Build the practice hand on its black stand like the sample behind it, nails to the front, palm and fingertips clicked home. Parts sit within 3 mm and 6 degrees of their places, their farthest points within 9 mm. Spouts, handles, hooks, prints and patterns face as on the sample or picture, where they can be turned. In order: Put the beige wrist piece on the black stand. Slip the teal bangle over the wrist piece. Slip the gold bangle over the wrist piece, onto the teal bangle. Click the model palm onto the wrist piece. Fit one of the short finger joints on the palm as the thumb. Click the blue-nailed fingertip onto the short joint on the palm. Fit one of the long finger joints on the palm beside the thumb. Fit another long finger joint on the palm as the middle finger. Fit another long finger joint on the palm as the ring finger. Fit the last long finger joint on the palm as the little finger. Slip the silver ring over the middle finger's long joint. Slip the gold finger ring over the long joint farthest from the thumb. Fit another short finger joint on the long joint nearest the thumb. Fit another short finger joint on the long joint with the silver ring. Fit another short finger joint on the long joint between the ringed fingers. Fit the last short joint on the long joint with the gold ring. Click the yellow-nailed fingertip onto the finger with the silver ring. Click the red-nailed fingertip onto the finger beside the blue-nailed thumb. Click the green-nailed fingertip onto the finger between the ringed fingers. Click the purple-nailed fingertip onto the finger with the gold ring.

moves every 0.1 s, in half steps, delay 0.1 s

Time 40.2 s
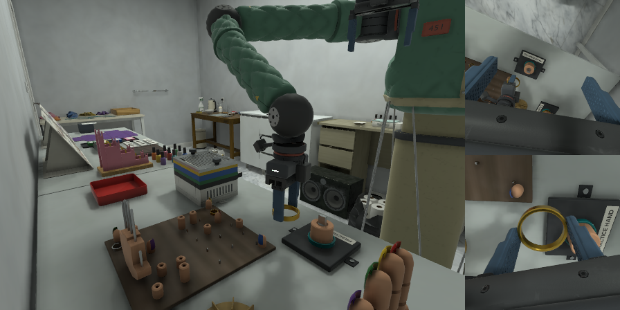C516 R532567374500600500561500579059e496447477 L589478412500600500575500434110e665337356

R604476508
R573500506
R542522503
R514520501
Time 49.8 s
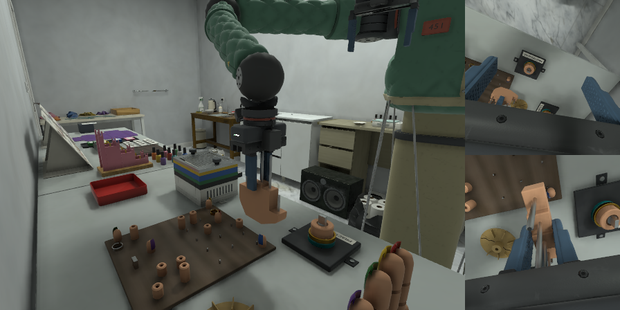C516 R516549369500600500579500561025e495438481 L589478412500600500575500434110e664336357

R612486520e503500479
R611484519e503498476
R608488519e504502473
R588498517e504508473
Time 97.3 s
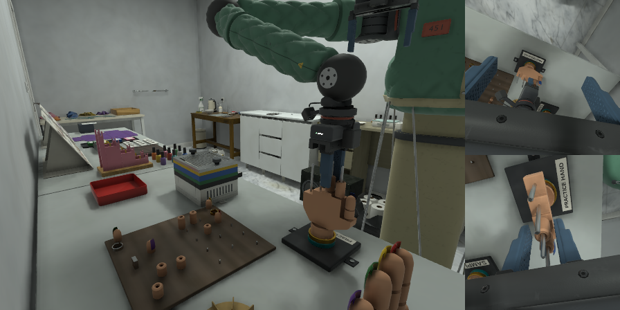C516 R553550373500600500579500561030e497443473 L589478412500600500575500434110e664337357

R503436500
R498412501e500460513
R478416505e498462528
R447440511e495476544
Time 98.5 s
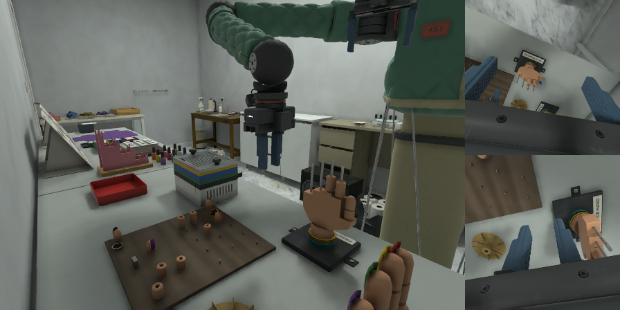C516 R518544381500600500579500561030e494439495 L589478412500600500575500434110e665337356

R410546521e499534511
R409544520e500528503
R409550522e500530497
R412546520e500530494
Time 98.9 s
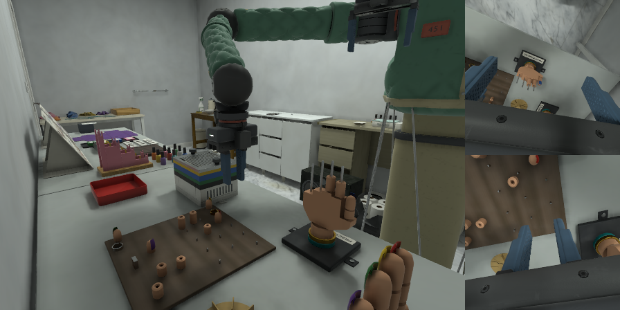C516 R498554386500600500579500561030e494444500 L589478412500600500575500434110e665338356

R409544522e500534494
R410546521e501536489
R415546520e501536483
R423550518e502536475
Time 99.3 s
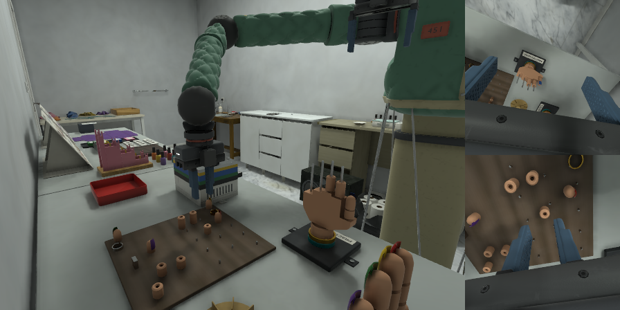C516 R478565390500600500579500561030e494449501 L589478412500600500575500434110e666339356

R445550513e502538469
R472544508e502538469
R493530501e503526476
R501512502
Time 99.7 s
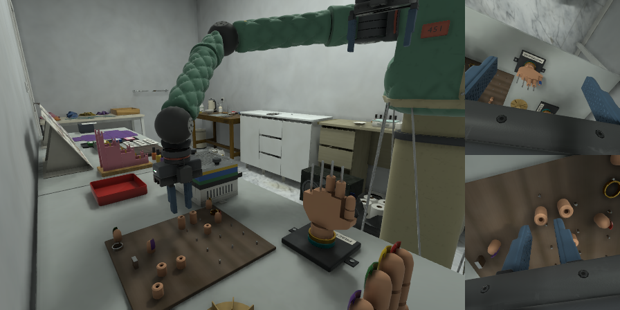C516 R466576393500600500579500561030e494455498 L589478412500600500575500434110e665338356

R503498500
hold
hold
R503496500500500500497
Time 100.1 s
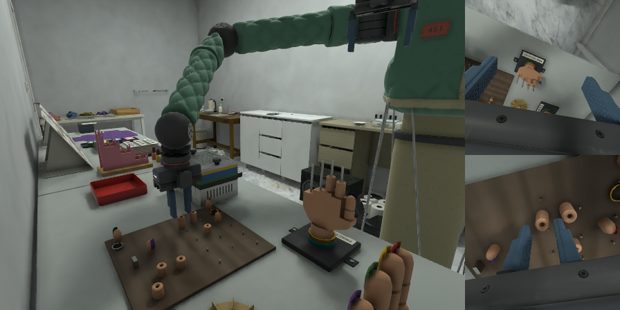C516 R465578393500600500579500561030e495455497 L589478412500600500575500434110e665338356

hold
R503504500
R503518500
R503526500
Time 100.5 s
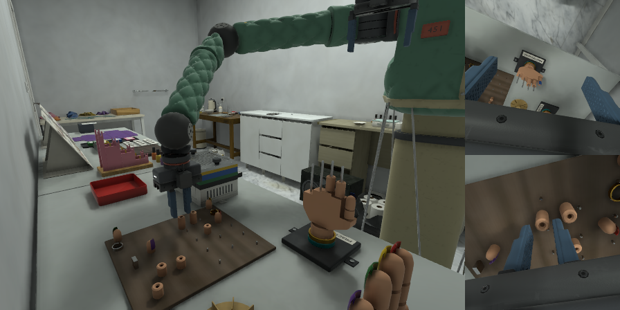C516 R465579393500600500579500561027e495456497 L589478412500600500575500434110e665338356

R503526500
R504518502
hold
hold
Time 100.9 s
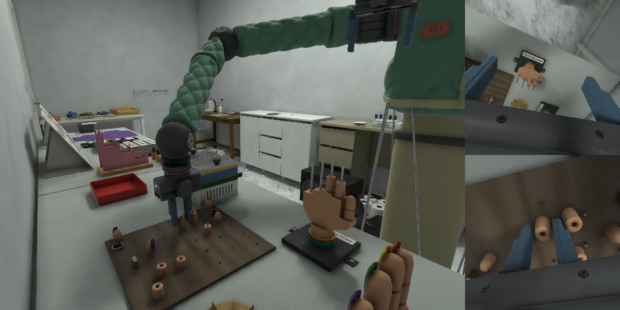C516 R465584393500600500579500561027e495459496 L589478412500600500575500434110e665338356

hold
hold
R503496500500500500473
hold
hold
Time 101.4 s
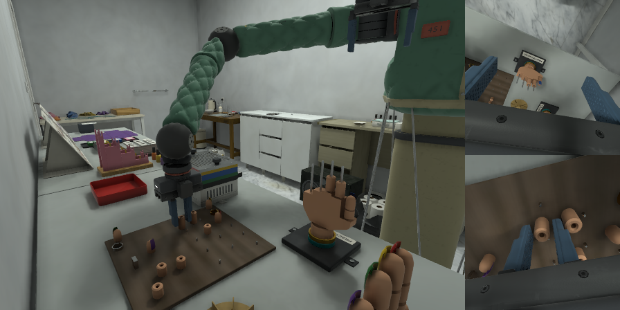C516 R465584393500600500579500561027e495459496 L589478412500600500575500434110e665338356

hold
R503492500
R503474500
R506450500e499484498
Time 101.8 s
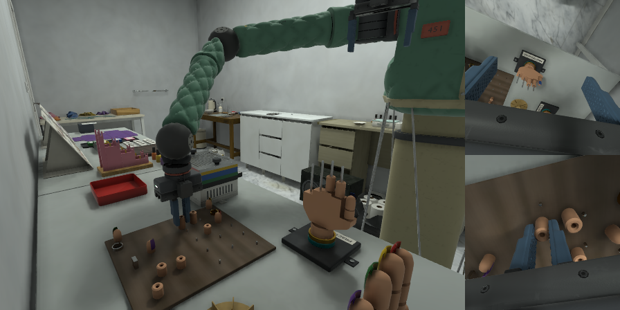C516 R465584393500600500579500561017e495459496 L589478412500600500575500434110e665338356

R517424499e498470510
R531408497e497464515
R553412491e498466507
R575418486
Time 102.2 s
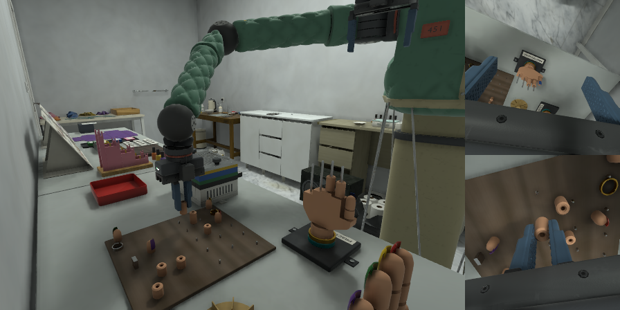C516 R468571393500600500579500561017e494452500 L589478412500600500575500434110e666338356

R588436483
R595450485
R596452484e498484486
R599452484e500480484
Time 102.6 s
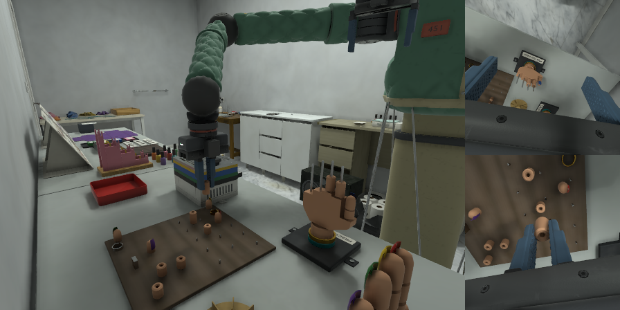C516 R485557389500600500579500561017e494446503 L589478412500600500575500434110e665338356

R601452483e499486477
R601452483e499486474 Le486512493
R599452484e501484467
R599454484e501488470 Le491520489
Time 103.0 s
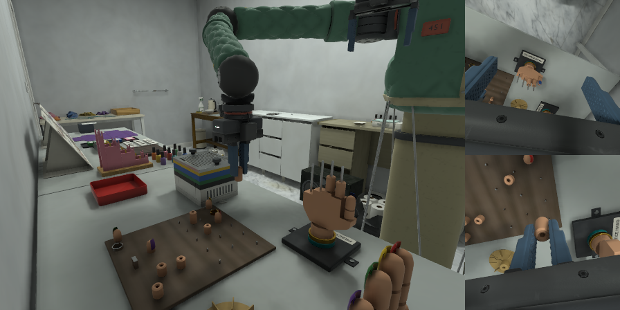C516 R506547386500600500579500561017e494440501 L589478412500600500575500434110e665337356

R599448481e500484469
R598450482e502480459
R599456484
R601452483
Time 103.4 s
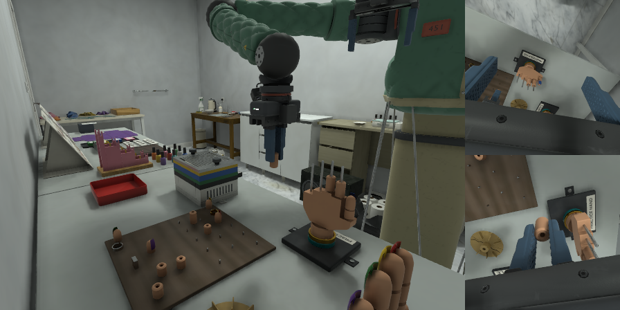C516 R526538382500600500579500561017e494436495 L589478412500600500575500434110e665338356

R596452484
R589464484e504486452
R560492491
R533516496
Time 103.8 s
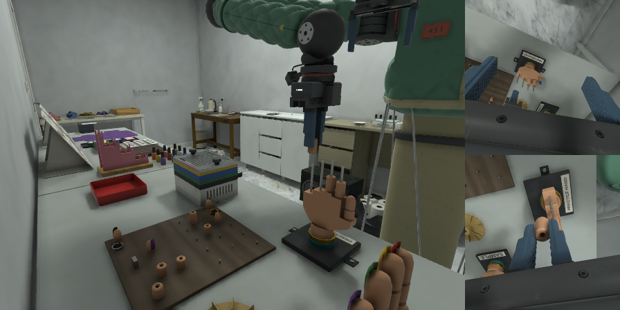C516 R545530379500600500579500561017e495432486 L589478412500600500575500434110e665338356

R513520500
hold
hold
hold
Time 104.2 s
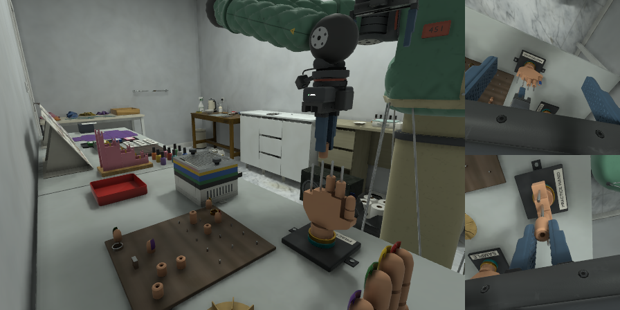C516 R549533378500600500579500561017e495434483 L589478412500600500575500434110e665338356

R506500500
R504504499
R504512499
R503518500
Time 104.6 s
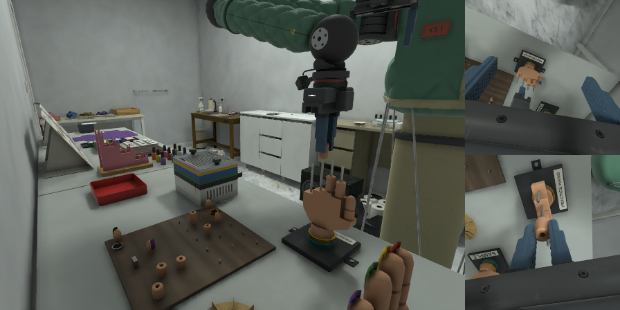C516 R549533378500600500579500561017e495434483 L589478412500600500575500434110e665338356

R503536500
R503550500e500530484
R504560502498500501500e502532480
R504558502
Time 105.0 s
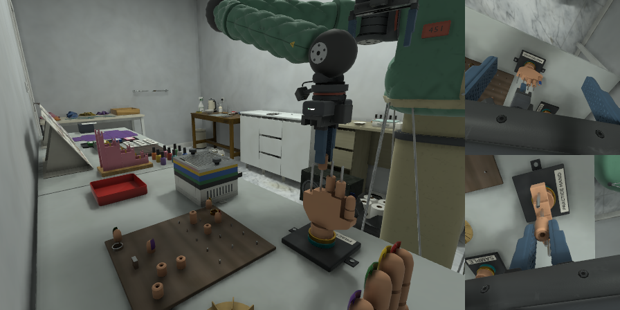C516 R549541378500600500579500561017e495438481 L589478412500600500575500434110e665338356

R503546500
R503528500
R504510502
R504500502
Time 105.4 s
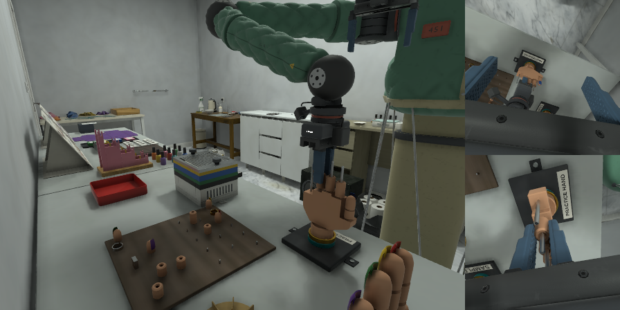C516 R549551378500600500579500561017e496443479 L589478412500600500575500434110e665338356

hold
hold
R503496500501500502515
hold
hold
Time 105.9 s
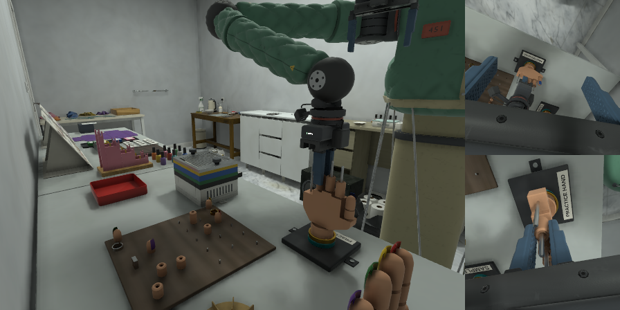C516 R549551378500600500579501561017e496443479 L589478412500600500575500434110e665338356

hold
R503484500
R503462500
R503434500e498468513
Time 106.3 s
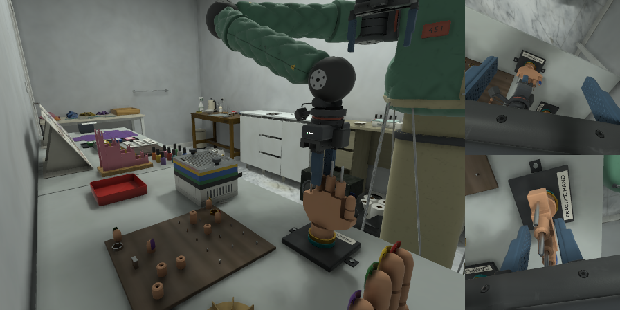C516 R549550378499600500579501561032e496443479 L589478412500600500575500434110e665338356

R500408503e500458516
R480408507e497460534
R449438514e496478548
R422478522e496496554
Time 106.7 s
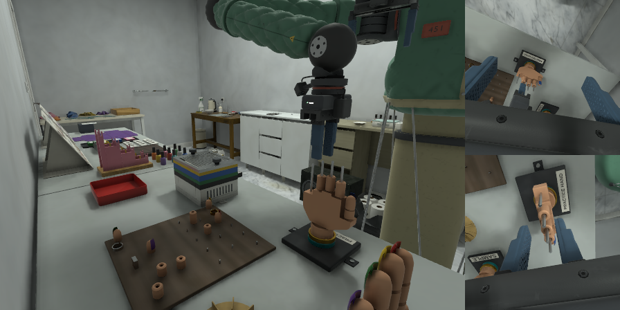C516 R548534379499600500579501561032e495434484 L589478412500600500575500434110e665338356

R411520526e496516545
R407548527e495528544
R409556525e498532531
R411554526e498530531
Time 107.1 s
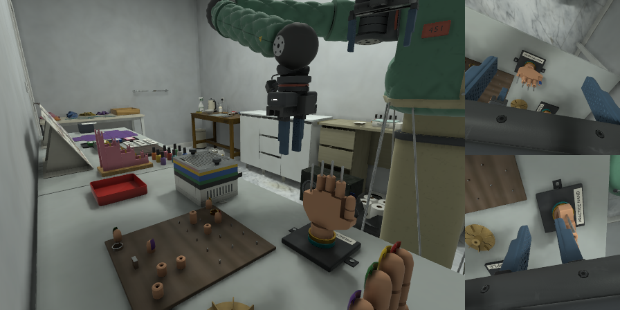C516 R530536384500600500579500561032e494435496 L589478412500600500575500434110e665338356

R411552526e499530524
R410550527e500528518 Le489512491
R410552527e499534514
R407550527500500500500e499528508 Le482504494
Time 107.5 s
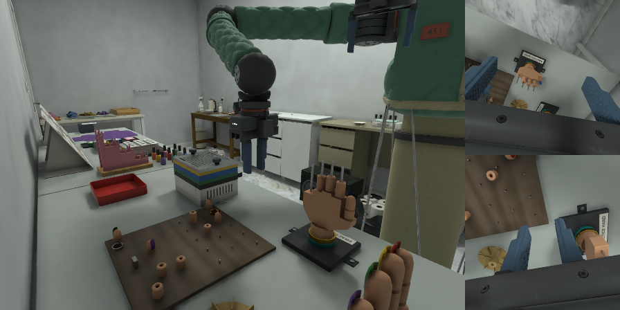C516 R510549389500600500579500561032e494441503 L589478412500600500575500434110e666339356

R411558528e500530500
R410556527
R410548524
R413554524
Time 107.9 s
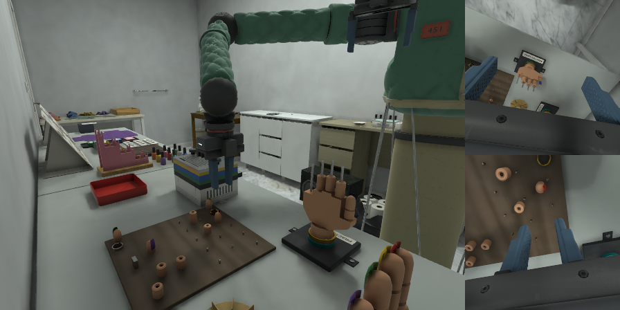C516 R490560394501600500579499561032e494445506 L589478412500600500575500434110e665338356

R423556524
R442556518e501534476
R471548509e500528466
R493532504
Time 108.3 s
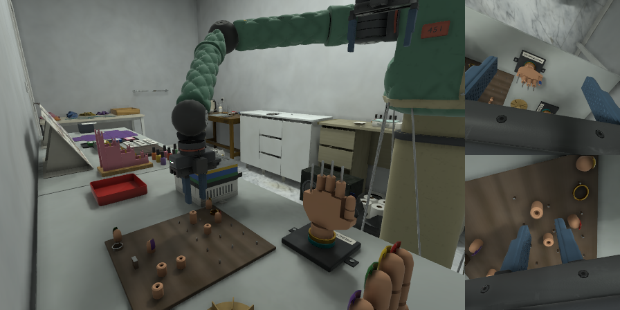C516 R473573399501600500579499561032e494452506 L589478412500600500575500434110e666338356

R501512502
hold
R504496499
hold
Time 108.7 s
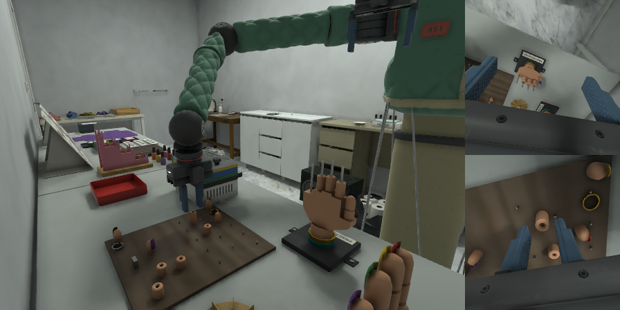C516 R472578399500600500579500561032e494453504 L589478412500600500575500434110e665338356

R503504500
R504520499
R503530497
R502526499501500502500
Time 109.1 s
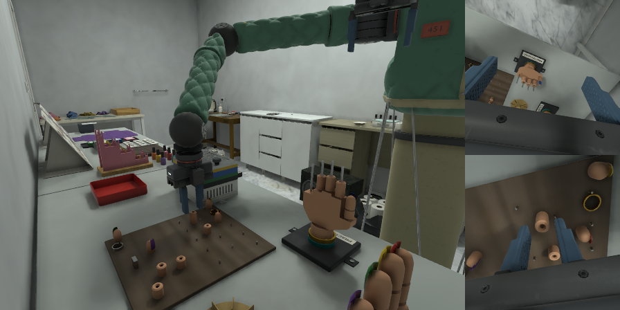C516 R472580399500600500579500561032e495455503 L589478412500600500575500434110e665338356

R501516502
hold
hold
hold
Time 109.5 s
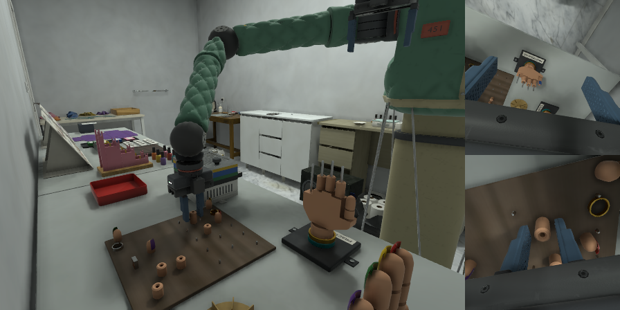C516 R472585399500600501579500561032e495457502 L589478412500600500575500434110e665338356

R503496500
R503498500500500500468
hold
R503496500
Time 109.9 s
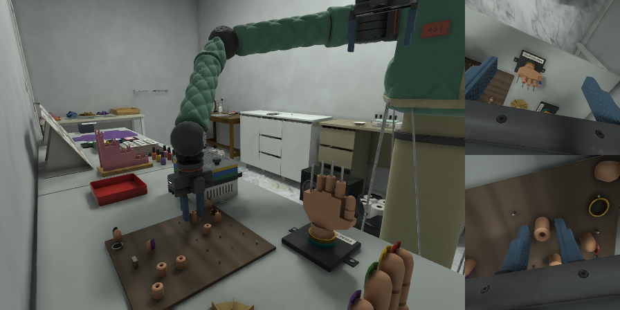C516 R472584399500600501579500561032e495457502 L589478412500600500575500434110e665338356

hold
R503492500
R506474500
R513452500
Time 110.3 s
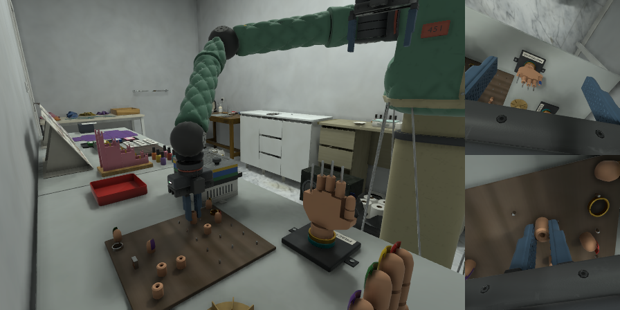C516 R472584399500600501579500561017e495457502 L589478412500600500575500434110e665338356

R533434493e498474504
R556428489e497470497
R575430483e499472498
R585438483e499482493
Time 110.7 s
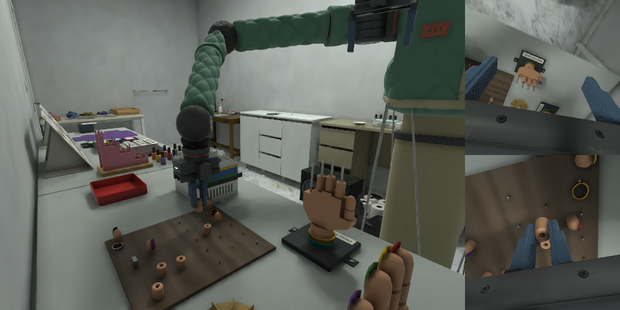C516 R478573398499600500579501561017e494451505 L589478412500600500575500434110e666338356

R592440479e499484490
R591444480e498484486 Le485514492
R591442480e499482483
R589446482e499486480
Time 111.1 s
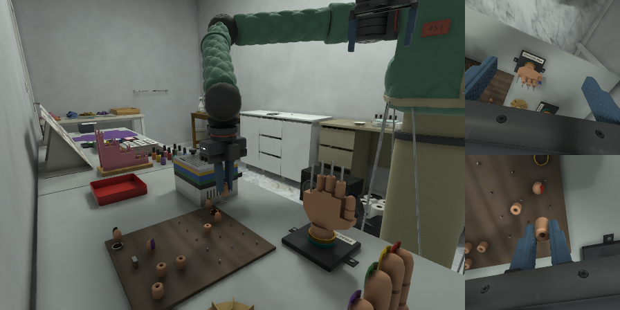C516 R496560394499600500579500561017e494445505 L589478412500600500575500434110e665338356

R592442479e499480477
R594444481499500498500e499480474
R594444481e499482472
R591440480e500482469
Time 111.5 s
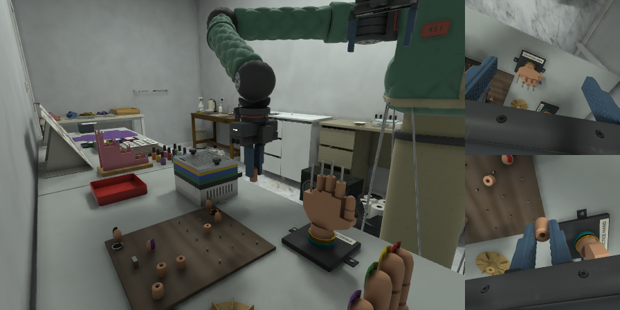C516 R515550390499600500579501561017e494441502 L589478412500600500575500434110e665338356

R591442480e500482463
R591444480e502484456
R591446480e502482456
R581456484e504484455
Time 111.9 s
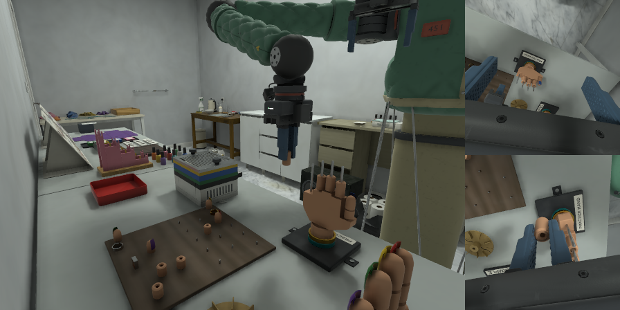C516 R533538385500600499579501561017e494436496 L589478412500600500575500434110e665338356

R556484489e501498465
R529512494
R513520500
hold
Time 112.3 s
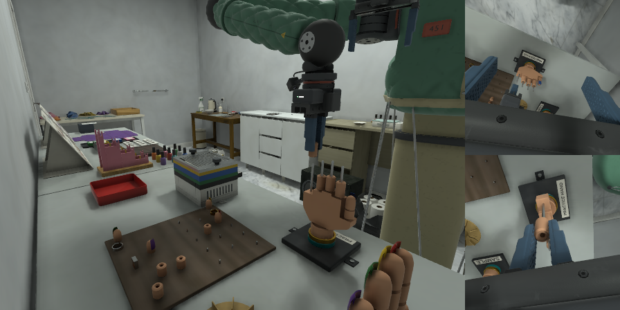C516 R545534383500600500579500561017e495434489 L589478412500600500575500434110e664338356

hold
hold
R506504500
R504516502
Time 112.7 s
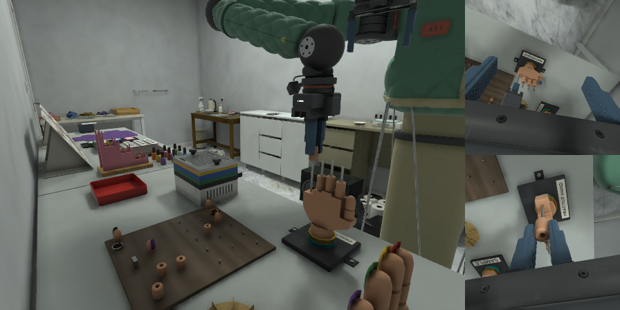C516 R545536383500600500579500561017e495435489 L589478412500600500575500434110e665338356

R503526500
R503532500
R503544500
R503552500
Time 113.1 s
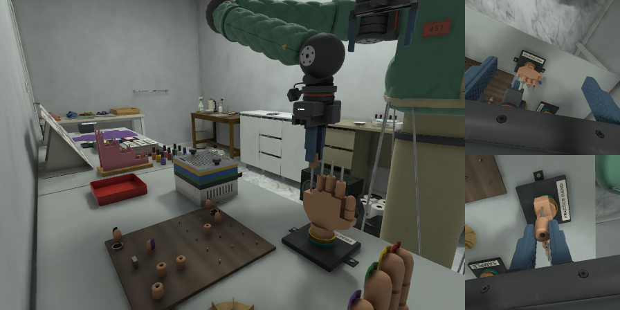C516 R546541383500600500579500561017e495438488 L589478412500600500575500434110e665338356

R504550502e502524480
R504542502e501520483
R503532500
R503520500
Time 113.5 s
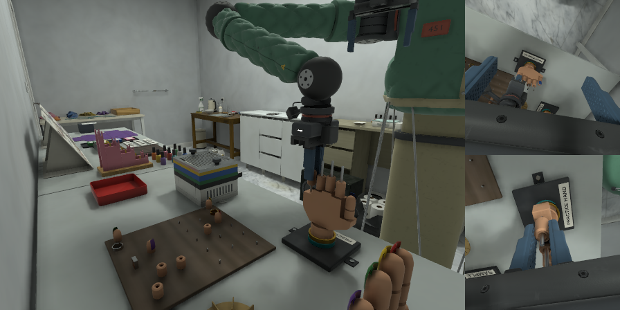C516 R546551383500600500579500561017e495442485 L589478412500600500575500434110e665338356

hold
hold
hold
R503498500501500502519
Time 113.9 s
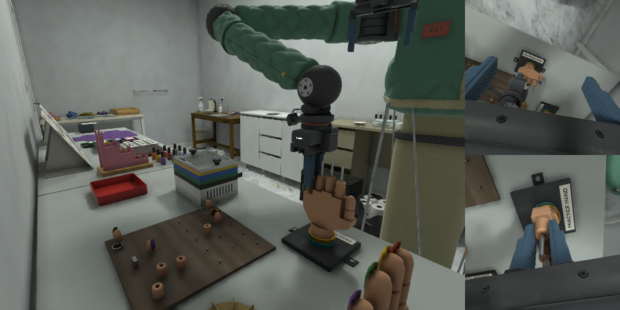C516 R546554383500600500579500561017e495444484 L589478412500600500575500434110e665338356

hold
R503496500
hold
R504482502
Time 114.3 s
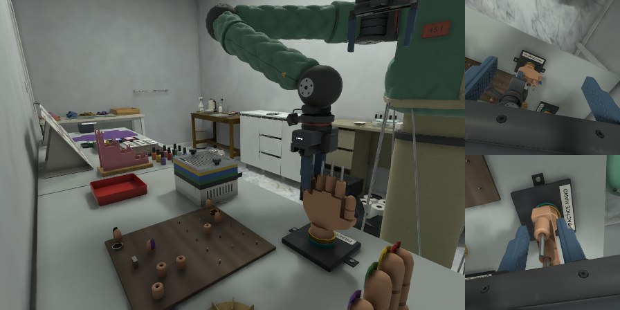C516 R546555383500600500579500561036e495444484 L589478412500600500575500434110e665338356

R504460502
R500432500
R494406500e498458523
R472410498e499460527
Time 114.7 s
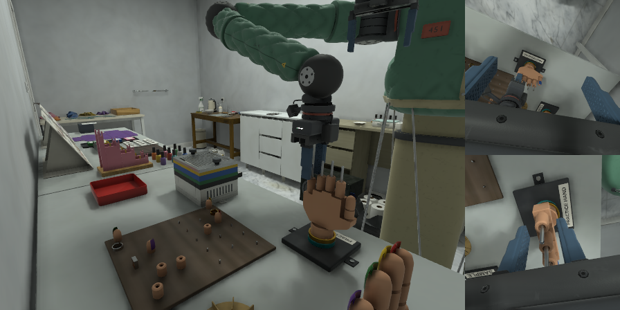C516 R545547383499600500579500561036e495441486 L589478412500600500575500434110e665338356

R437438494e499476530
R406478491e498496531
R394510490e499510514
R393534491e498522507
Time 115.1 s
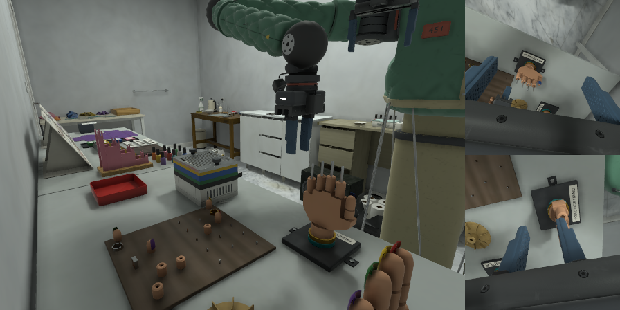C516 R533534382500600500579500561036e495434493 L589478412500600500575500434110e665338356

R394538490e499524498
R394538490e499526493
R400536491e499526490
R396536492e500528484 Le490514488
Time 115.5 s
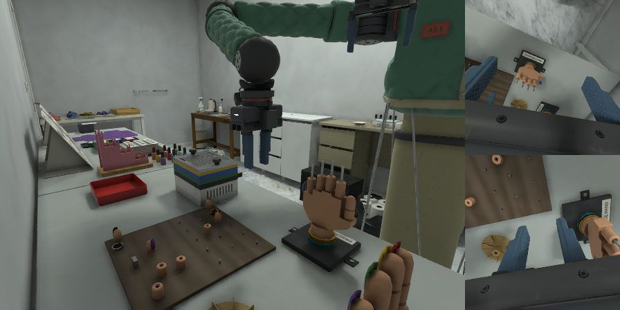C516 R510542380500600500579500561036e494438495 L588478412500600500575500434110e665338356

R397536490e500530479 Le484514487
R394538490e499532472
R396538492e501534465
R396538492e503538463
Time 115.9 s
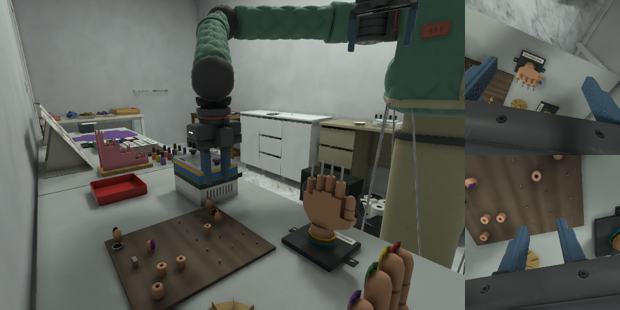C516 R488551378500600500579500561036e494443493 L589478412500600500575500434110e665339356

R394536490e504540452
R396534489
R397534490
R396540492
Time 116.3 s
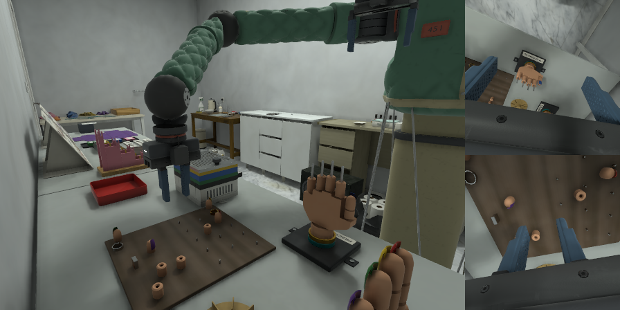C516 R465559375500600500579500561036e495449487 L589478412500600500575500434110e665338356

R397536490e514558427
R399538489e520560415
R407540490e526566410
R431544493e528570416
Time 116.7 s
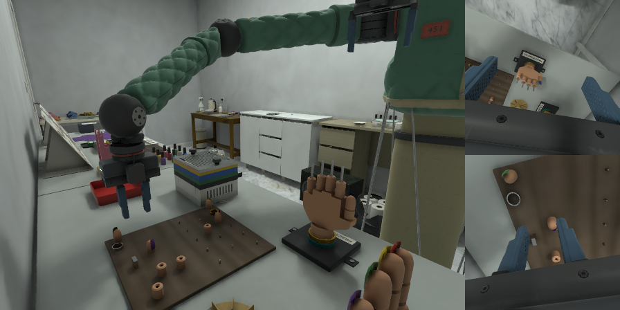C516 R442568374500600500579499561036e497458476 L589478412500600500575500434110e665338356

R463544497e527564433
R492534499e521548451
R501514502
hold
